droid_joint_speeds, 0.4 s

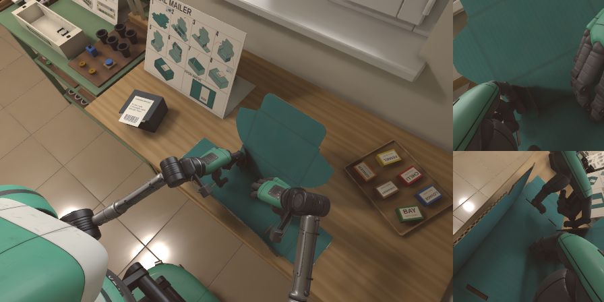R joints 44 24 -29 89 68 -87 -58, 520 -84 16, 4 2 -100, 2 100 2, 96, tips 15 -8 123, 21 106 124, 4 102 125, -13 107 122, -28 104 102. L joints 17 13 -24 116 4 -65 31, 533 62 24, 23 -25 -94, -97 3 -25, 29, tips 17 -17 107, 16 -78 108, 6 -44 75, -10 -40 66, -21 -39 60. Torso joints 204. Base. Camera 257 -258 870, 33 39 -86, 66 -75 -9

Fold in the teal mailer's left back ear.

[0.00, 0.00, 0.00, 0.00, 0.00, 0.00, 0.00, 0.00, 0.003, 0.000, 0.001, 0.000, 0.000, 0.000, 0.001, 0.009, 0.000, 0.000, 0.000, 0.000, 0.000, 0.000, 0.000, -0.01, 0.44, 0.37, 0.15, 0.59, -0.02, -0.15, 0.70, 0.000, 0.000, 0.000, 0.000, 0.000, 0.000, 0.000, 0.000, 0.000, 0.000, 0.000, 0.000, 0.000, 0.000, 0.000, 0.000, 0.000, 0.000, 0.000]
